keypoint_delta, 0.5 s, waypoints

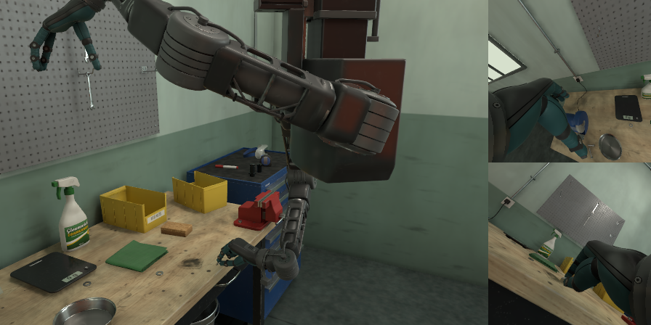R -75 634 1096, -70 62 37, -55 -79 29, 0, tips 14 40 124, 16 53 125, 6 44 67, -10 41 59. L -390 11 867, 0 100 0, 99 0 15, 96, tips 15 12 123, 21 -106 124, 4 -106 125, -13 -107 122. Base. Camera 670, 0 26 96, 100 0 0

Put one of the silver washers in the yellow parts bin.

R495469503512513493510515494t502511497i502489496m500501496r500502497
